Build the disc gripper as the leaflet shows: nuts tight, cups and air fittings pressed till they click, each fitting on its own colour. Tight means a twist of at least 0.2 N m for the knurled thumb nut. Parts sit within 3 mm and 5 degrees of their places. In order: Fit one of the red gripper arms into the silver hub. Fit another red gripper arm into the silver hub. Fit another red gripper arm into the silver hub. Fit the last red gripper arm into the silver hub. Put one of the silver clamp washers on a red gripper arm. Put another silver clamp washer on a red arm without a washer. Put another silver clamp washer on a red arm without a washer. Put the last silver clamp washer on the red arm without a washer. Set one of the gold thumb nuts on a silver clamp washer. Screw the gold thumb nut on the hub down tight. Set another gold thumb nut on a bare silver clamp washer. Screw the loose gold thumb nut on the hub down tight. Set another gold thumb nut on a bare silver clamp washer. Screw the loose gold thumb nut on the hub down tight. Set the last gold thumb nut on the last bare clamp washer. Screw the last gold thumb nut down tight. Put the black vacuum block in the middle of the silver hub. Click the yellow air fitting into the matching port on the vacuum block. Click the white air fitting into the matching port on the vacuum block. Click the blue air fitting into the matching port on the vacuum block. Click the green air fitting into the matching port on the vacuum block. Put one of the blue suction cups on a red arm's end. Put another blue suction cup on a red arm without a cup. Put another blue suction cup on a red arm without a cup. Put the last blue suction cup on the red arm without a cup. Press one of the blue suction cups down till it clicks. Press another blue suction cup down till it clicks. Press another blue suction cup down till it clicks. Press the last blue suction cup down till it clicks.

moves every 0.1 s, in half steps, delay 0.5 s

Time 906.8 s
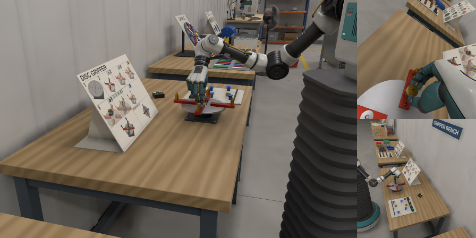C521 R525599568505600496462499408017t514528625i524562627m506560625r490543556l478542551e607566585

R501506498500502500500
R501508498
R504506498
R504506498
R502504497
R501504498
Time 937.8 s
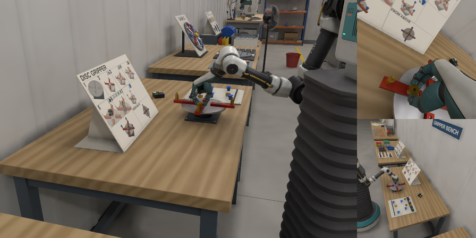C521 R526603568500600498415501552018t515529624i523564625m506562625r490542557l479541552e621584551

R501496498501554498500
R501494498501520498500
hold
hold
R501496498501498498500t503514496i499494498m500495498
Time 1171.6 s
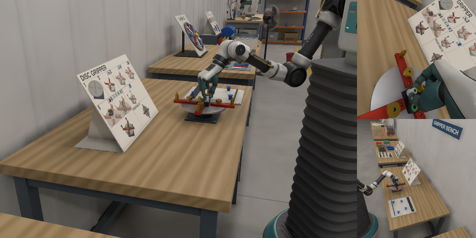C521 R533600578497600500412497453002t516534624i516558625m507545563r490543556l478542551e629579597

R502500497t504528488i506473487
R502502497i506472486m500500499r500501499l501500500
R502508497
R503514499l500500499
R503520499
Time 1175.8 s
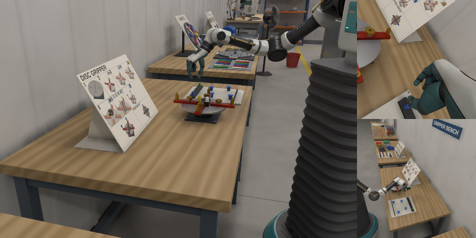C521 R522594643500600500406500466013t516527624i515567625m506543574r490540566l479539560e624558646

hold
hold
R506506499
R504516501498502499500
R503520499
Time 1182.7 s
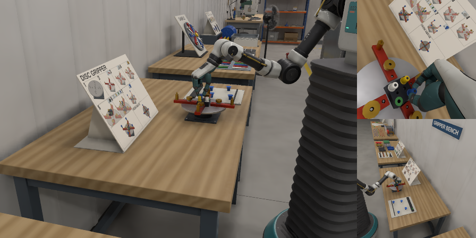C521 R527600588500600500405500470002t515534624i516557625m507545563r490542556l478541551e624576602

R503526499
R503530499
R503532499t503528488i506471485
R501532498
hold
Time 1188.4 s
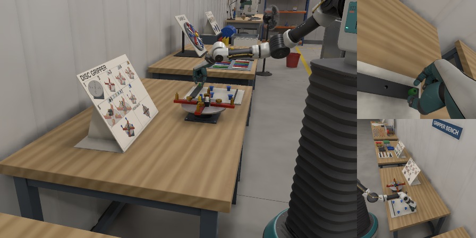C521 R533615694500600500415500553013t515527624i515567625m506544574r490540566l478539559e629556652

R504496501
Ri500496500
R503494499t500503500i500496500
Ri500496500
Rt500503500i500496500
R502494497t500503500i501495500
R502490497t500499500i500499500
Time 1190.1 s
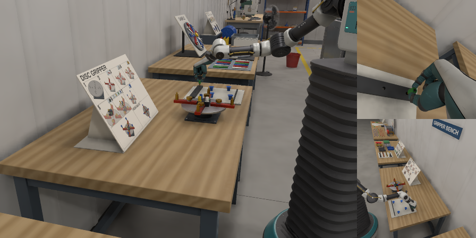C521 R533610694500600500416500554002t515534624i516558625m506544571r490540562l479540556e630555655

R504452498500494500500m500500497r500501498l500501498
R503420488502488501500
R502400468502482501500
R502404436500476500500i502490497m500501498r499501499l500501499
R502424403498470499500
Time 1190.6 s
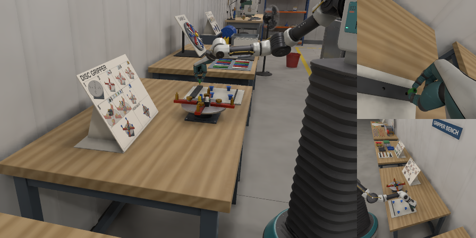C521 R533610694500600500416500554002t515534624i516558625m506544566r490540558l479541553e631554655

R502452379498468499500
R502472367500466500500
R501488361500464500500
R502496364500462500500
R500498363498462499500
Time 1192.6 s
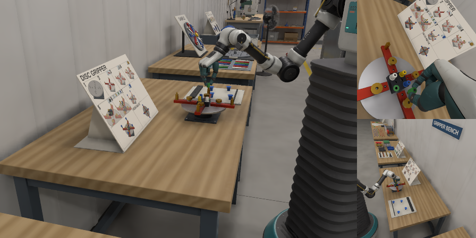C521 R535589591498600501410499457002t516534624i516558626m506545562r490543556l478542551e627576612

R501496498
hold
hold
R502496501
hold
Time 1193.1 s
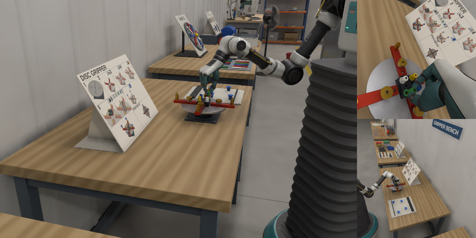C521 R535596587498600500412498453002t516534624i516558626m506545562r490543556l478542551e629579607

hold
hold
R504498498497500505500t501510498i501489496
R504498498493500510500
R504498498494500508500
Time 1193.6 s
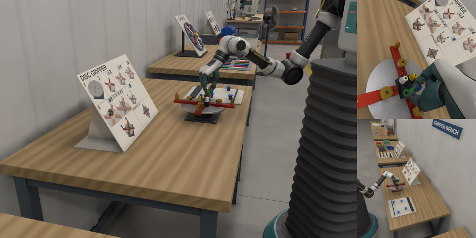C521 R535596587498600500412498453002t516535624i516558626m506545562r490543556l478542551e629579607

R504496498497500505500
hold
R501496498
hold
hold
R501500498503500492500
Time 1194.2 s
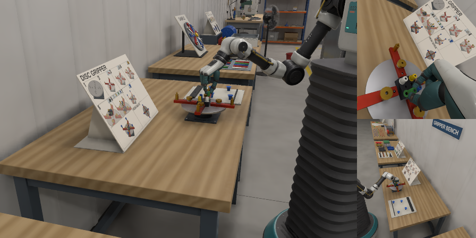C521 R535596587494600497412493454002t516534624i516558625m506545562r490543556l478542551e632579609

R499502497506500484500
R498502496
hold
R502502497
R504502498
R504506498
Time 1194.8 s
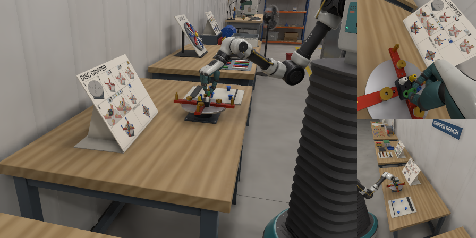C521 R535596587495600497412494454002t516534624i516558625m506545562r490543556l478542551e631579609

R501508498
R501508498
R503508499
hold
hold
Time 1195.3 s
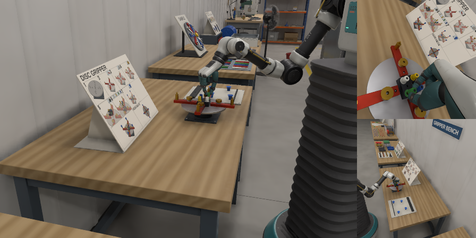C521 R535598587500600499411499454002t516534624i516558625m506545562r490543556l478542551e629578607

R501498498
hold
hold
Rt501518493i503483493m500499501r500500501l501499501
R501500498t502528487i505474487
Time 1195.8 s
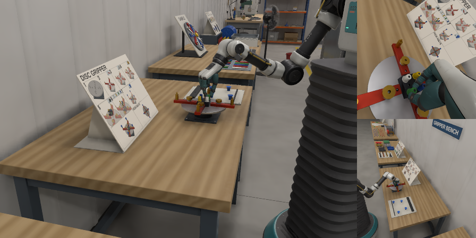C521 R535600587500600499411499454002t516534624i516558625m506545562r490543556l478542551e630579607

R501502498t503529486i506472486m500500501
R501504498t503530487i506471486l500500499
R501508498m500501500r500501499
R503514499
R503520499501500498500
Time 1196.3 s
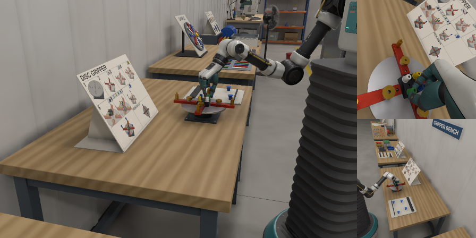C521 R535600587500600499411499454001t516535624i516558625m506545563r490543556l478542551e629579607

R503526499
R501530498
R503534499
R503534499
hold
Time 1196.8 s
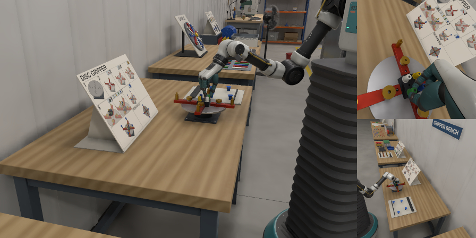C521 R535600587499600499411498454001t516535624i516557625m507545563r490543556l478542551e630579607

R503524499
R503514499
R501504498
R503496499
R503496499
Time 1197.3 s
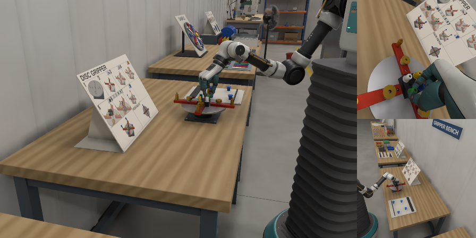C521 R535601587498600499411498454001t516535624i516557625m507545563r490543556l478542551e630579607

hold
hold
Rt501516495i503484494
R501496498500498500500t500499500i500499500
Rt500498500i500502500
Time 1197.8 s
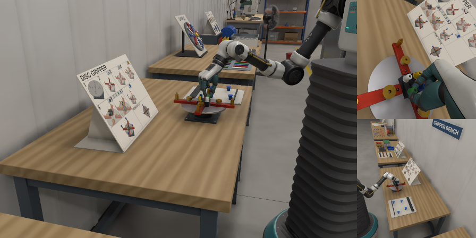C521 R535601587500600499411500454001t516535624i516557625m507545563r490543556l478542551e630579607

R501494498t500496500i499504500
R503478499t500491499i499510499m500500502r500499502l500499501
R502458504t499486499i499517499m500497504r500500504l501498505
R507442526500492500500t500490500i500512500m500499504r500499504l500499504
R513440557500484500500m500499507r500497504l501498504
R521456598502474501500t500499501m500500506r500497504l500499504
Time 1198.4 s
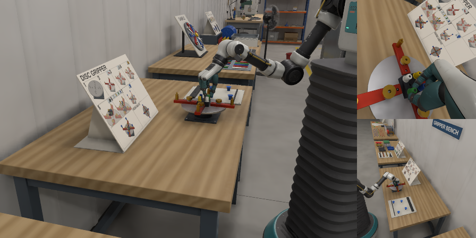C521 R535601587500600499412500453004t516532625i516558626m507545563r490543556l478542551e629579607

R526480623500468500500m500500505r500499505l501499504
R530494635501464498500m500500503
R530496638499462497500r500500502
R529498637500460500500r500500501
R527504633499460502500
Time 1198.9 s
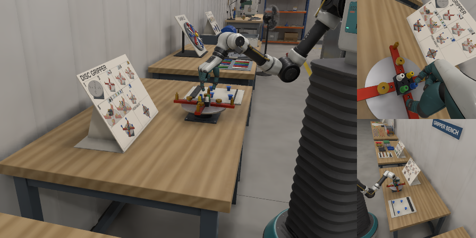C521 R535592592500600499414500449024t515519624i515574625m507544568r490541561l478540555e627576615

R524524629500462500500
R523544621500464500500
R518570592498468499500
R513584557500474500500
R507582522500482500500
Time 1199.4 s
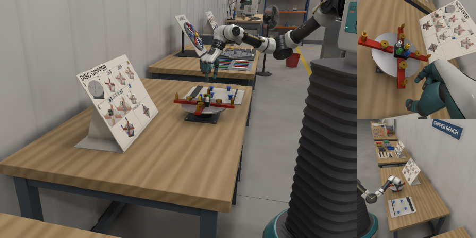C521 R541590624500600500434501425024t515519625i515574625m507543574r490540565l479539559e633555656

R504568505503488499500
R502538497
R502512497
R503498499
R503496499500500500500
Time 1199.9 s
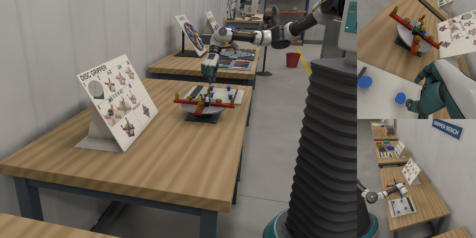C521 R545603650500600499457499410024t515519625i515574625m507543574r490540566l479539559e631547661

hold
hold
R502510497
R504524498
R504532498
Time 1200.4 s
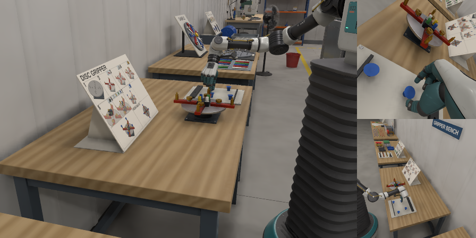C521 R546612651500600500462500407024t515519625i515574625m507543574r490540566l479539559e628552655

R502526497
R501518498
R501510498
hold
hold
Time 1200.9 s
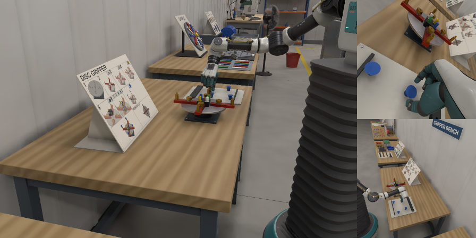C521 R546615651500600500462500407024t515519625i515574625m507543574r490540566l479539559e628553654

hold
hold
hold
R504496498
hold
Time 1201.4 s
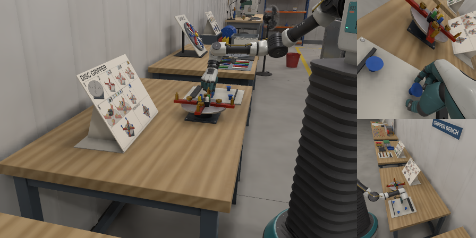C521 R546620651500600500462500407024t515519625i515574625m507543574r490540566l479539559e626555651

hold
R502496497
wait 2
Rt500506500i500495500
hold
Rt500506500i500495500
Rt500506500i500495500
Rt500505500i500495500
R503496499499498502500t500505500i500495500
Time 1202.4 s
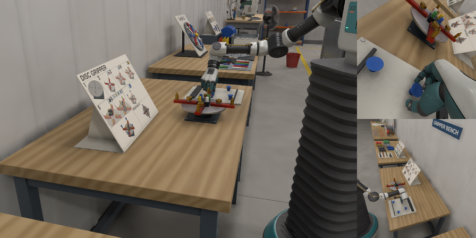C521 R546620651500600500462500407024t515520625i515574625m507543574r490540566l479539559e626555652

Rt500505500i500495500
R501496498500500500500t500506500i500495500
Rt499506500i500495500
Rt500502500i500498500
Rt500506498i501495498m500500499
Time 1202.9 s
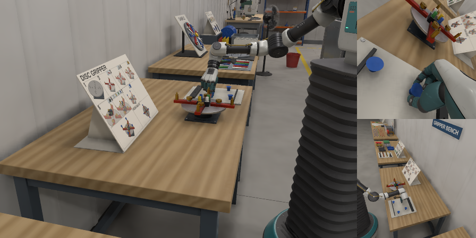C521 R546620651500600500462500407010t515529625i516566625m507543574r490540566l479539559e626555652

Rt501510496i502490496m500500497r500500497l500501498
R503492499t501513495i502488496l501500497
R504488498m500500497r500500497l501500497
R504480498t501511497i501490497m500500497r500500497l501500497
R502474497t501510497m500500497r500500497
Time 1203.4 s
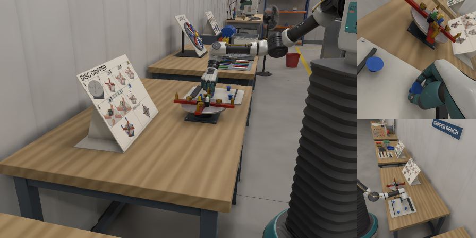C521 R546620651500600500463500407004t515533625i515562626m507543574r490540566l479539559e626555652

R501468498m500500497r500500497l500500498
R501468498m500500497r500500497l500500498
R503478499
Rm500500497r500501498l500501498
hold
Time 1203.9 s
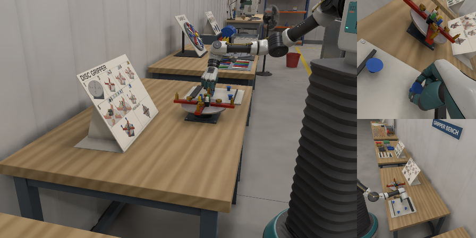C521 R546618651500600500463500407001t516536624i516560625m507544570r490540561l479539555e627554653

hold
R502468497m500501498r499501499l500501499
R502436497
R500402493499500502500
R497392479r500502499l500501500
R488396449
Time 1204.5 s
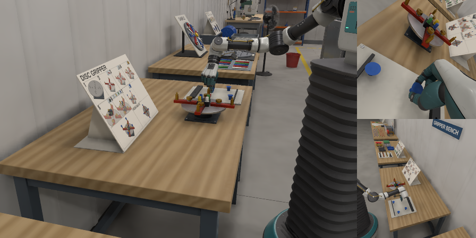C521 R546613651500600500463500407001t516536624i516559625m507544565r491541557l479540552e628553655

R481414417498500499500
R472442390
R470466376497500501500
R465484369
R467492370497500501500
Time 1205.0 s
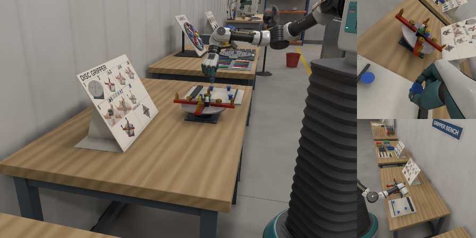C521 R546598650499600499462499407001t516536624i516559625m507545563r490542556l478541551e631545662

R467496370497500501500
R467496372
R468496371499500502500
R468496371497502501500
R470496372
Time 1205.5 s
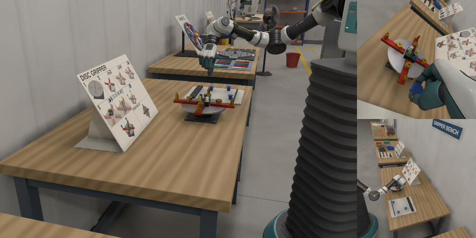C521 R539585624500600498463498407001t516536624i516559625m507545563r490543556l478542551e624553651

R469496374499500502500
R468496371
R469500374499500502500
R473510388
R479524409499500502500
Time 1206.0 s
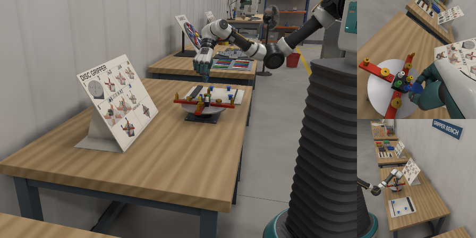C521 R531585592500600496462496408001t516536624i516559625m507545563r490543556l478542551e612564621

R487540443
R496546473
R501534491
hold
hold
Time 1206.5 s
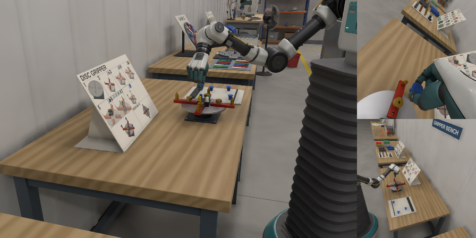C521 R524586562500600495462495408001t516536624i516559625m507545563r490543556l478542551e606562593

hold
R503500499
R503504499501500503500
R503506499
R503506499
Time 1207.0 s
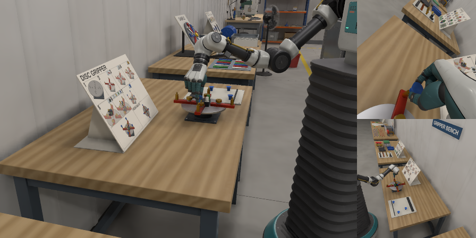C521 R522595554499600494462494408001t516536624i516560625m507545563r490543556l478542551e606561587

R503506499
R503506499
R501504498
R501504498
hold
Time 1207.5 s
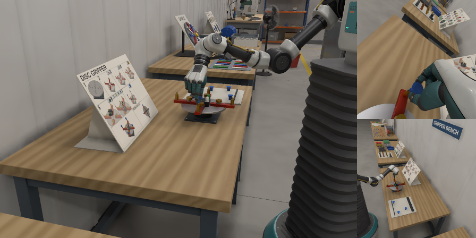C521 R522596554498600494462494408002t516535624i516560625m507545563r490543556l478542551e607562587

hold
hold
Rt500505499i501495499
Rt500501500i500499500
Rt500498500i500502500
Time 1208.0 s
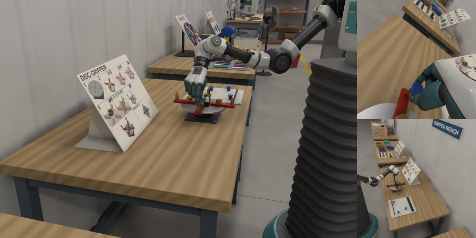C521 R522598554498600494462494408002t516535624i516560625m507545563r490543556l478542551e607562587

Rt500496500i499504500
R503498499t500489500i500511500m500500502r500499502l500499501
Rt500487500i500511500m500500504r500500504l500500503
Ri500508500m500499504r500499504l500499503
R503492499t500496500m499499508r500497504l501498505
R503474499499502497500m499499507r500498504l501498504
R504454505499506494500r500498504l500500503
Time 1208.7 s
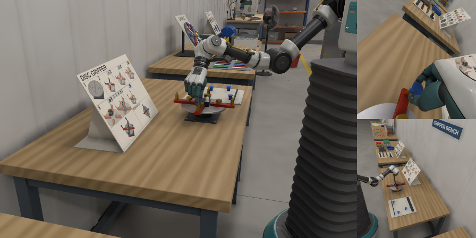C521 R522598554498600494462494408006t515532624i515562625m507545563r490543556l478542551e607562587

R508440527498522484500m500500502r500500502l500500502
R513438552496540473500r500500502l500500502
R518446574497552464500r500500502
R521462584498556463500r500500502
R524478590503558463500m500500501
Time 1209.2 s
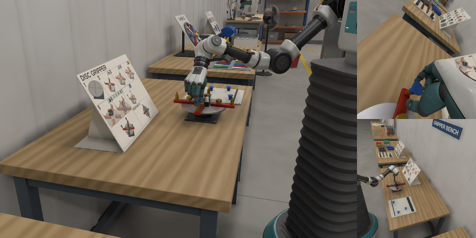C521 R522597554499600494462494408023t515520625i515574625m506543572r490540562l479539557e607562587

R527488593506560466500
R529494597509560468500
R531502598510560471500
R533508602513562473500
R534514600514562476500
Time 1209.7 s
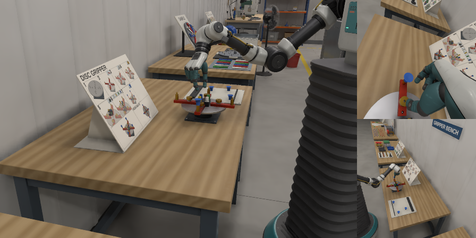C521 R525584567518598490434504425023t515520625i515574625m506543574r490540566l478539559e605562596

R538518602517564478500
R539518603518564481500
R542520603520564484500
R543520605522562486500
R547520606523564487500
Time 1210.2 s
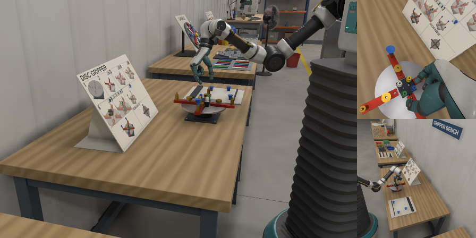C521 R532584591536592482410529468023t515520625i515574625m506543574r490540566l478539559e609564611

R545518605524562489500
R550520605526564493500
R551518604528562497500
R553518605529562500500
R553516605531560501500
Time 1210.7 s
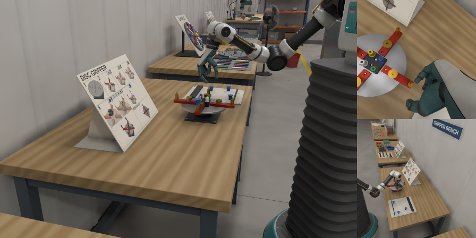C521 R541590617538589475413544524023t515520625i515574625m506543574r490540566l478539559e618566628

R554516603533560505500
R554518599532560507500
R555520594531560511500
R557524591530560513500
R559534585528560516500
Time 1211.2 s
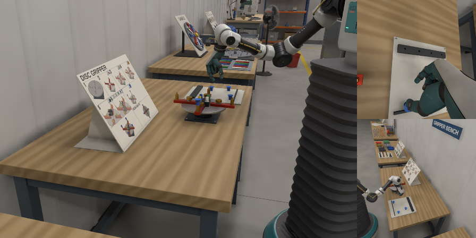C521 R552595644529593477442536573023t515520625i515574625m506543574r490540566l478539559e630564644

R557542574522558517500
R547548556514548514500
R534546535509534511500
R517528514
R506510502502506501500
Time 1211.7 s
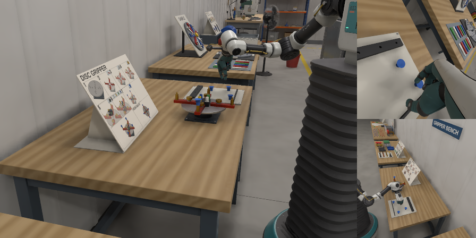C521 R564601670513599491487511598023t515520625i515574625m506543574r490540566l478539559e643559657

hold
hold
hold
hold
hold
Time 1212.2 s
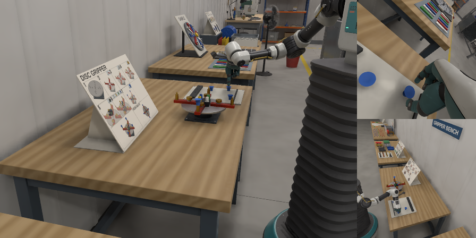C521 R574612683500600500521500598023t515520625i515574625m506543574r490540566l478539559e650558660

R499498497
hold
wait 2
R500512500
R502526501
R501532498
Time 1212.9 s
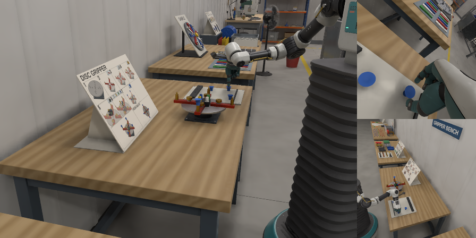C521 R573612683501600500521500598023t515520625i515574625m506543574r490540566l478539559e649558660

R501526498
R499518497
R501512498
R500504500501500503500
hold
R501496498
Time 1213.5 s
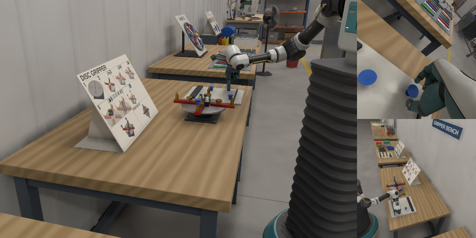C521 R574617683501600500521500598023t515520625i515574625m506543574r490540566l478539559e649561657

hold
hold
Rt500506500i500495500
hold
Rt500506500i500495500
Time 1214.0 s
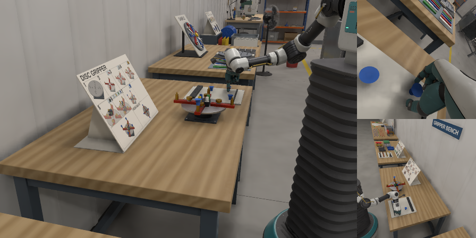C521 R573620683500600500521500598023t515520625i515574625m506543574r490540566l478539559e649563655

Rt500505500i500495500
Rt500505500i500495500
Rt500505500i500495500
Rt500505500i500495500
Rt499505500i500495500
Rt499505500i500495500
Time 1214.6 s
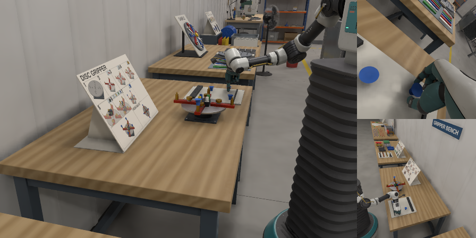C521 R573620683500600500521500598014t515526625i515569625m506543574r490540566l478539559e650563655

Rt500501499i500498499
Rt501505498i501494498m500500499r500500499
Rt501510497i501491497m500500497r500500497l501500498
R499492497t501512496i501490497
R499488497m500500497r500500497l501501497
